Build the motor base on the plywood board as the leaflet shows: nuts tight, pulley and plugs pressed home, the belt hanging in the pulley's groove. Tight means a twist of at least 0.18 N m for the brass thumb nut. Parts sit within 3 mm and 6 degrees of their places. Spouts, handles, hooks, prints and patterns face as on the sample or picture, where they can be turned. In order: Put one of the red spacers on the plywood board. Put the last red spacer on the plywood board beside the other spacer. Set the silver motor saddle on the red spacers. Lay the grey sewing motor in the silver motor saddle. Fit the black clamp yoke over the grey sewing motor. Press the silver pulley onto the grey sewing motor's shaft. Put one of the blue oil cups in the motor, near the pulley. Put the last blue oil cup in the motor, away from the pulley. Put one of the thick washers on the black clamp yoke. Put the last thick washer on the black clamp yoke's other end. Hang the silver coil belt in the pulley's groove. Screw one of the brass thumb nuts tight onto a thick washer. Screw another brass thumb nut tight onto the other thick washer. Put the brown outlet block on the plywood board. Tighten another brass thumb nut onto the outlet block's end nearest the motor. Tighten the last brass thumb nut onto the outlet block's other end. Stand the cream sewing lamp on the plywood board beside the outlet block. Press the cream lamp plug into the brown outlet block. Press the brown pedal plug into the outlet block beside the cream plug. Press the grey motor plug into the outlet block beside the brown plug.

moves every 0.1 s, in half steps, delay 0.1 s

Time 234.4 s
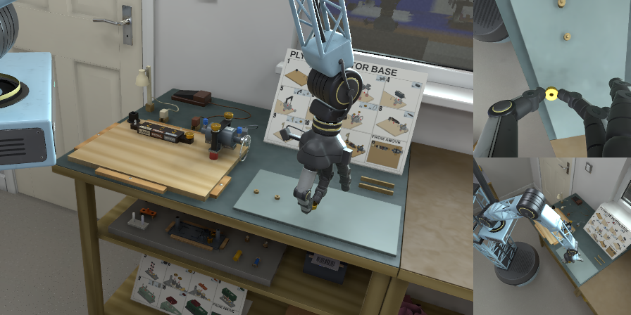C528 R556638464500600500561500579019t500477675i530607670m500519677r470607670e500470439

R434452555i500494503r500492504
R423472566
R419484567i500496502r500496502
R417486568i500496502r500497501
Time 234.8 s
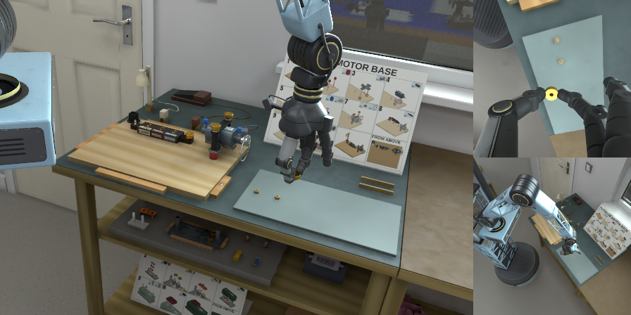C528 R543626475501600500561499579019t500477675i530600674m500519677r470598675e489459444

R417486568
R417486568
R417488568
R418486570501502502500
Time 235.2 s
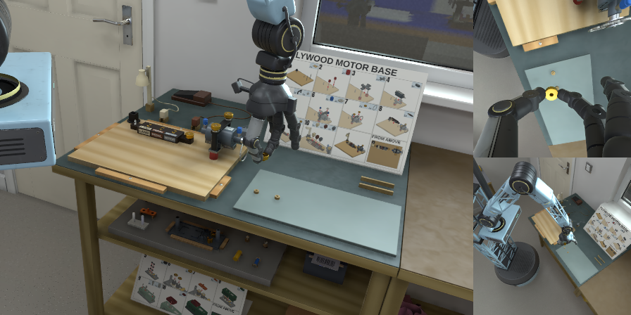C528 R525623490501600500561500579019t500477675i530596676m500519677r470595676e479453455

R418486570
R417486568
R417486568
R417486568
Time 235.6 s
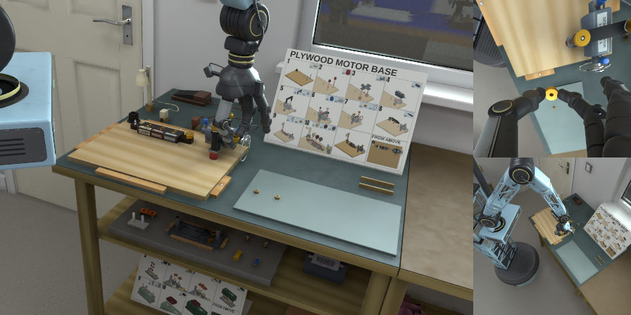C528 R508620505500600500562500578019t500477675i530596676m500519677r470595676e468450465

R417486568
R417486568
R417486568
R417486568
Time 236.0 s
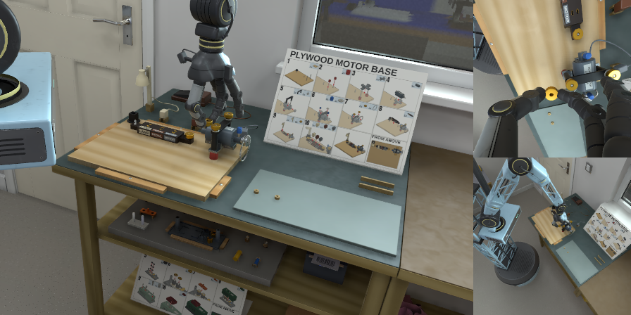C528 R490617519500600500562500578019t500477675i530596676m500519677r470595676e457447474

R417486568
R417486568
R417486568500502500500
R417486568
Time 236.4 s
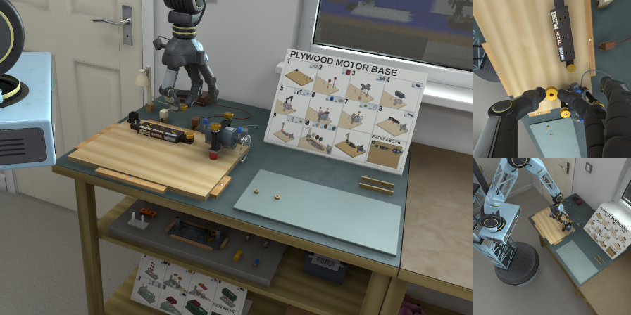C528 R472614534500600500562500578019t500477675i530596676m500519677r470595676e446446481

R417486568
R419486567501500502500
R419488567
R417490568
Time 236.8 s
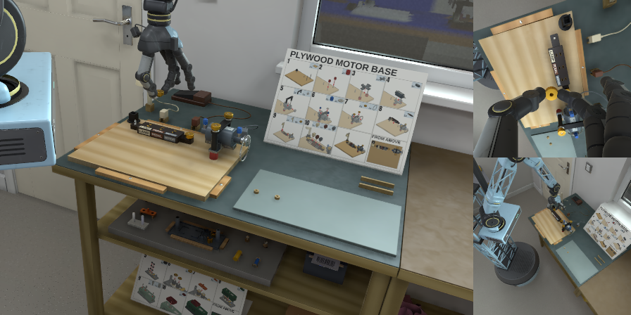C528 R454611549500600500563500578019t500477675i530596676m500519677r470595676e435446488

R425508560
R441542547
R463576530
R484592515
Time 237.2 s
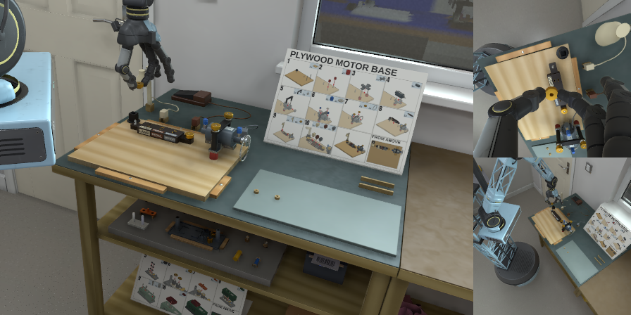C528 R439614562500600499563500578019t500477675i530596676m500519677r470595676e427450497

R498584501
R503564497
R502538499
R500514500
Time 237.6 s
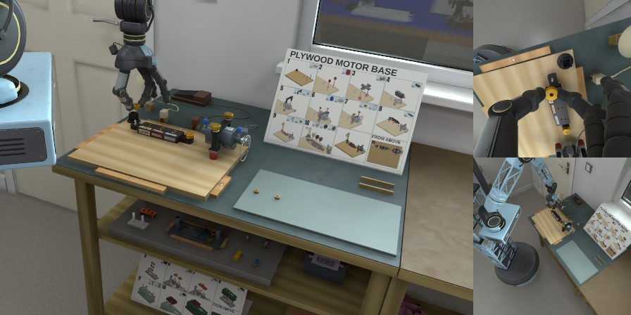C528 R437632564500600499563501578019t500477675i530596676m500519677r470595676e428461509

hold
R501498497
hold
hold
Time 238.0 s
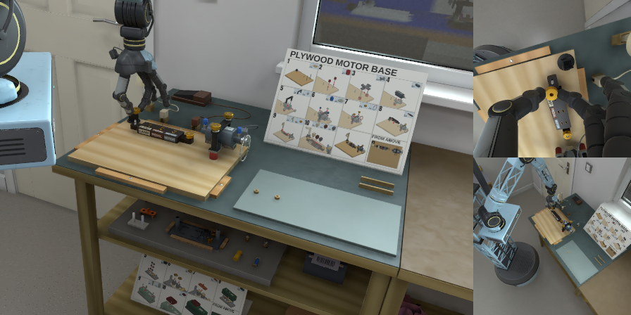C528 R437634564500600500563500578019t500477675i530596676m500519677r470595676e429462510

R497514503501500497500
R492526507502500495500
R492528507502500495500
R497520503
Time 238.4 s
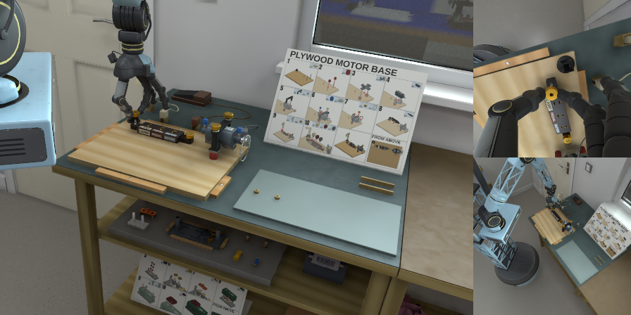C528 R436637565502600501563498578019t500477675i530596676m500519677r470595676e427464512

R500516500502500499500
R502516499
R500518500
R500516500
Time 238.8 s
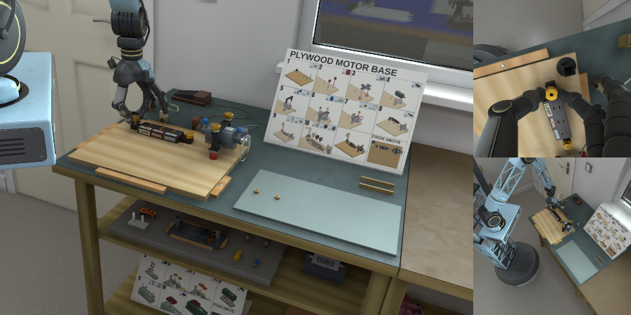C528 R436641565503600501563497578019t500477675i530596676m500519677r470595676e425467515

hold
R500502500
hold
hold
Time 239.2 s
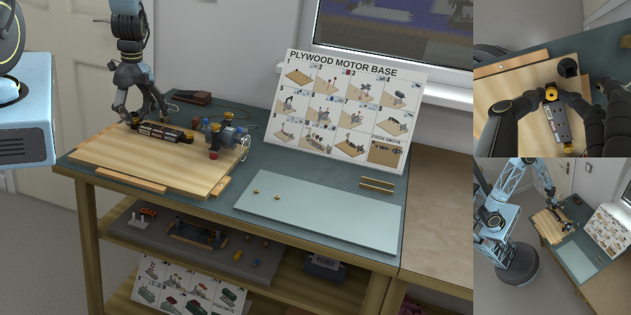C528 R435643565503600502563497578020t500476675i530595676m500519678r470595676e425468516

Rt500515494i500499500m500477490
Rt500506498m500490497
Rt500499500i500501500m500500501
Ri500501500m500501500
hold
Rt500499500m500501499
Rt500498500m500501500
Rm500501500
R502500499m500501500
R503490501510500494500
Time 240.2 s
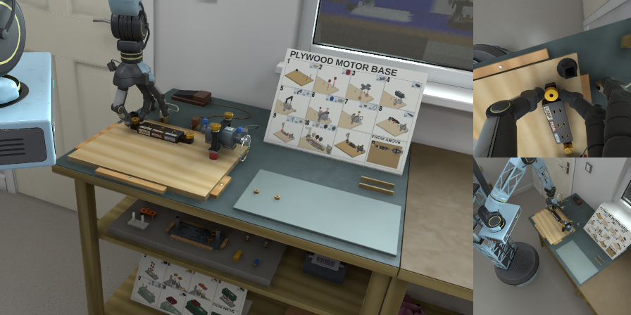C528 R435643565503600502563497578025t500473675i530596676m500521677r470595676e425469516

R504478505520500485500
R496478512518500486500
R489488522509500494500t500503499
R494498528t500504499
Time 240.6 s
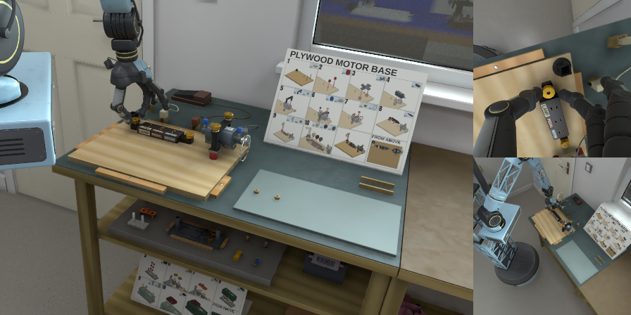C528 R436640566510599511562485577029t500470676i530596676m500522677r470595676e416465515

R502500532t500505499
R512500530t500506498
R523502525t500507498
R529502514t500507498
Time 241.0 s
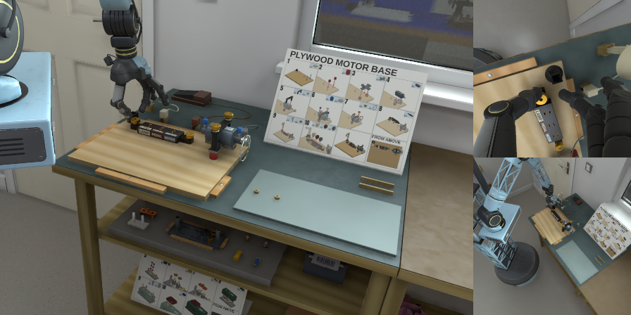C528 R435640572510599512562485577029t500470676i530596676m500522677r470595676e416466516

R533502502t500506499
R536502488
R530500479
R519500477t500498501i500508496m500501500r500508496
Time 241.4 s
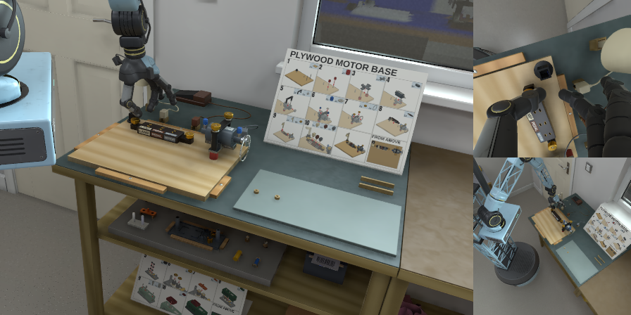C528 R441640574510599512563484576022t500477674i530596676m500522677r470595676e420467516

R508502473t500497501i500516491m500502500r500519490
R500500472t500496502i500520487r500520488
R490500470t500494502i500513491r500514491
R480502476t500492502i500508494r500507495
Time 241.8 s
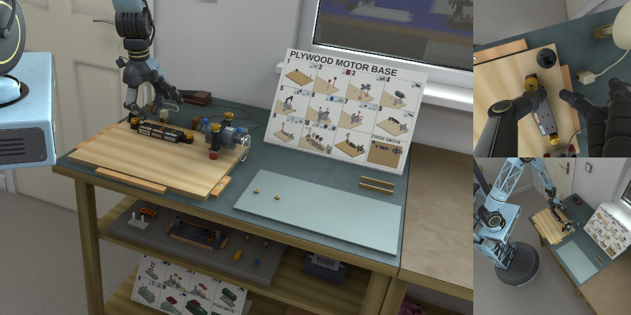C528 R444640569510599512562484576022t500479674i530610668m500524677r470611668e422466515

R470502484t500491503
R466502496t500491503
R464502508t500491503
R470506516
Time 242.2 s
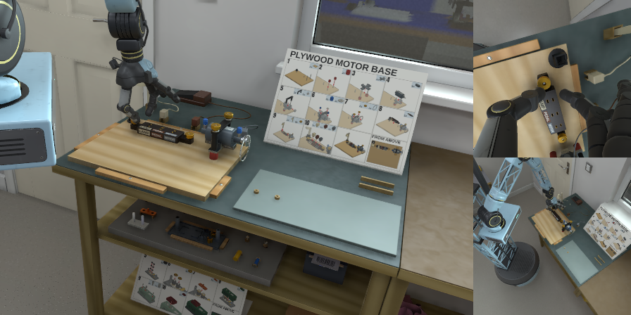C528 R440639565510599512562484577027t500474675i530618663m500524677r470618663e419464514

R477506524t500495501
R490504530
R500504532
R509502529t500501500
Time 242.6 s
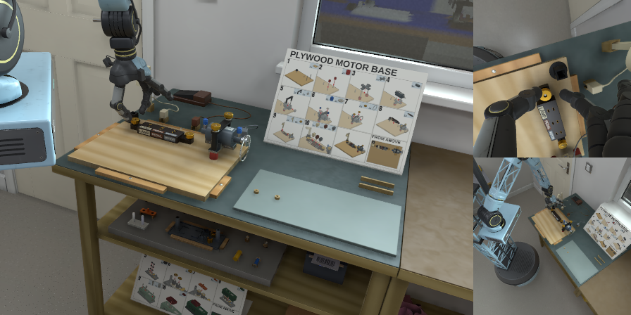C528 R435640569510599512562485577033t500468677i530618662m500524677r470618663e415465516

R519502525t500504500
R528504517t500506499
R535504507t500507499
R539506491t500507499
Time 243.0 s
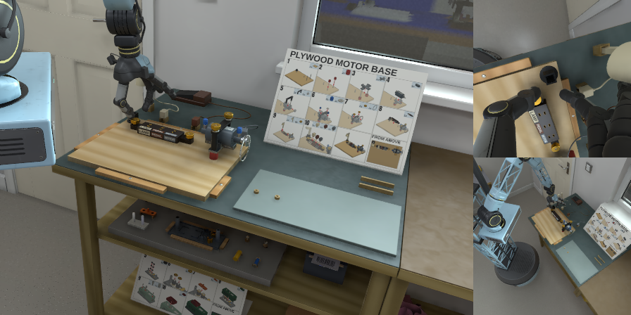C528 R437640574509599512563485577033t500468677i530618662m500524677r470618663e417467517

R542504476t500507499
R531502466
R511500468t500499500
R495502472t500498500i500503498r500503498
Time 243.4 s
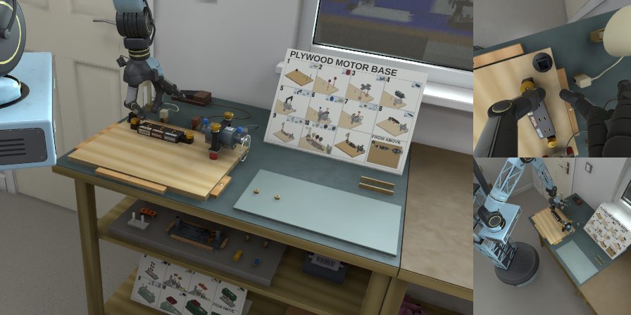C528 R444640571509599512563485576025t500476676i530618662m500524677r470618663e423467516

R489500472t500495501m500501501
R478500477t500492502
R471500486t500492502
R466502496t500491502r500501499
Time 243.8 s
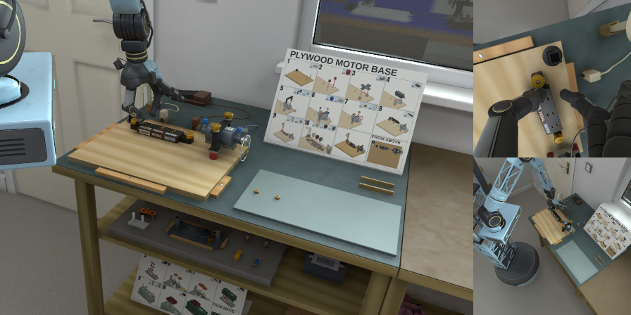C528 R443640566510599512562484577023t500478674i530621660m500525678r470621660e421465514

R464502508t500492502i500500499
R471504518t500493502r500499500
R480504525i500502498r500500499
R490504528i500505496
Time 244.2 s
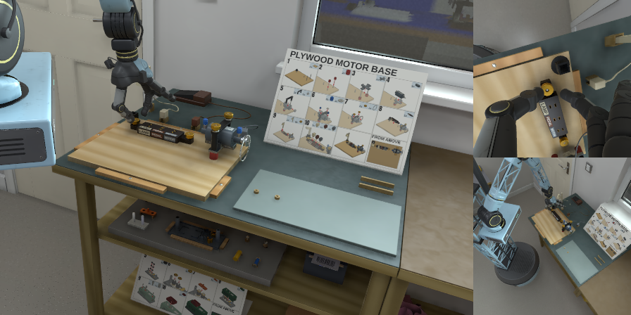C528 R436640567510599512562485577030t500472676i530617663m500525678r470618663e415465515

R494504528i500505496r500501499
R497494525t500499501i500504496r500501499
R499482520t500501501i500501499r500501499
R516482481t500503500i500502498
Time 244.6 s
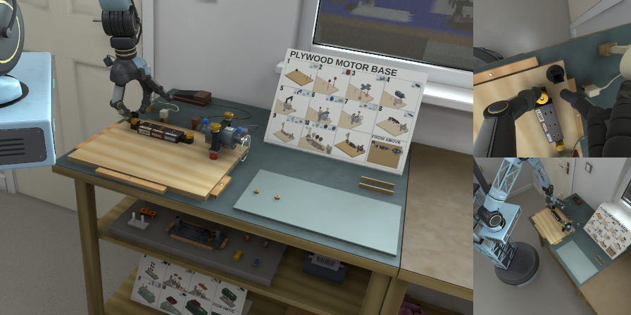C528 R435639572510599512562485577034t500468677i530620661m500525678r470613666e415465516

R537492437t500504499i500505496r500505496
R534500441t500504499
R516500474r500507494
Rr500506495
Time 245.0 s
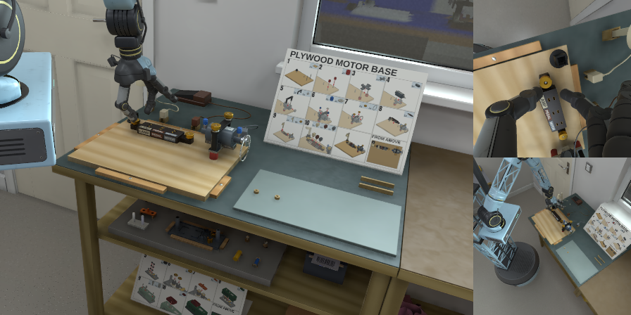C528 R440637563510599512562484577031t500471677i530623659m500525678r470613667e419462512

Ri500501499
hold
Rr500505496
R500504504r500512490
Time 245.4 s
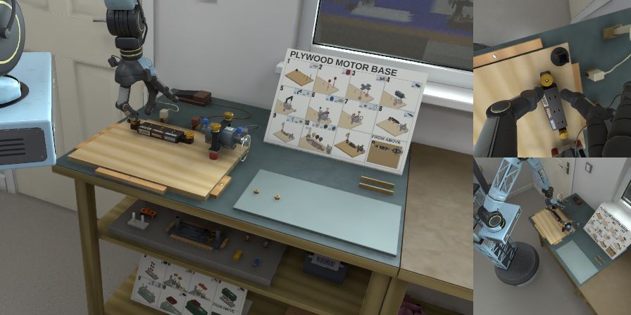C528 R440637563510599512562484577029t500473676i530624657m500525678r470615666e419462512

R502516510
R496520512r500508493
R481512512r500503497
R471504514r500500499
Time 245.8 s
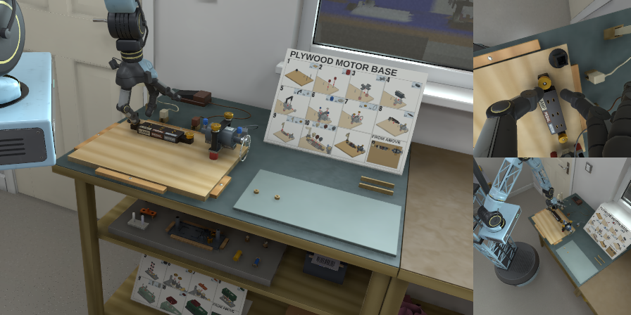C528 R440640565510599512562485577029t500473676i530625657m500525678r470624657e419465514

R473504524
R483504528
R492504529
R498500527
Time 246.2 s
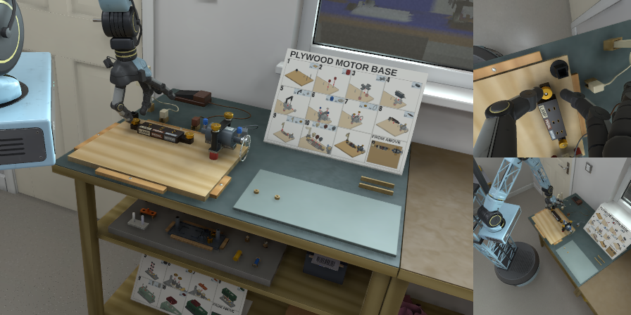C528 R435640568510599511562485577031t500471676i530625657m500525678r470624657e415465516

R499488524r500500501
R507482501t500503499
R528486456r500500501
R539500437t500501500
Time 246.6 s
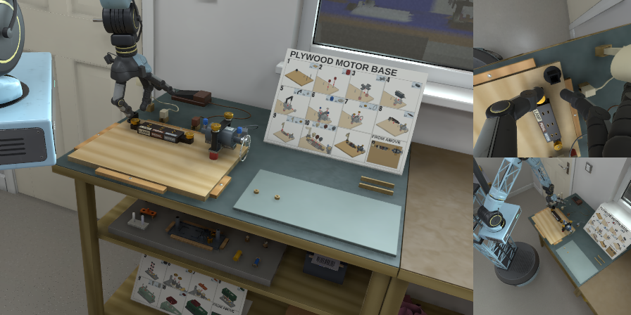C528 R435638572510599512562485577029t500472676i530625657m500525678r470625656e415465515

R525516466
R501520502r500501499
R480514515r500502498
R474504515t500499500
